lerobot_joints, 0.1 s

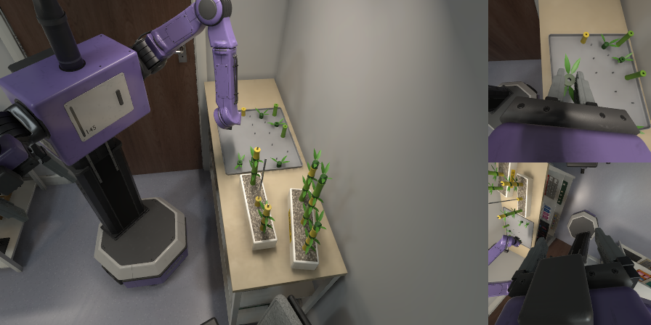R joints 154 68 67 103 -3 -132 101, 402 -292 526, 14 26 -96, -17 -94 -28, 94. L joints 140 24 1 126 86 78 152, 302 413 156, -37 60 -71, 85 53 0, 22. Torso joints 832. Base. Camera 856 -340 1014, -33 54 -77, 81 59 6
{"right_j1.pos": 153.8, "right_j2.pos": 68.0, "right_j3.pos": 67.3, "right_j4.pos": 103.1, "right_j5.pos": -2.8, "right_j6.pos": -131.5, "right_j7.pos": 100.9, "right_grip.pos": 100, "left_j1.pos": 139.7, "left_j2.pos": 24.4, "left_j3.pos": 0.9, "left_j4.pos": 126.5, "left_j5.pos": 85.7, "left_j6.pos": 78.0, "left_j7.pos": 152.3, "left_grip.pos": 23, "t1.pos": 831.9, "forward.pos": 0.0, "left.pos": 0.0, "turn_left.pos": 0.0}

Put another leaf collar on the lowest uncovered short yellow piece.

{"right_j1.pos": 153.8, "right_j2.pos": 68.0, "right_j3.pos": 67.3, "right_j4.pos": 103.1, "right_j5.pos": -2.8, "right_j6.pos": -131.5, "right_j7.pos": 100.9, "right_grip.pos": 100, "left_j1.pos": 144.3, "left_j2.pos": 18.7, "left_j3.pos": 8.7, "left_j4.pos": 127.7, "left_j5.pos": 87.0, "left_j6.pos": 82.3, "left_j7.pos": 144.8, "left_grip.pos": 17, "t1.pos": 831.9, "forward.pos": 0.2, "left.pos": 0.0, "turn_left.pos": 0.0}
